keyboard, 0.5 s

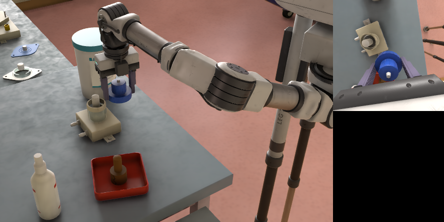R -132 694 1054, 0 100 1, 90 0 44, 66. Camera 845, 0 59 81, 100 0 0

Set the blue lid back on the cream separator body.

> a65 f5 w28 q9 x6
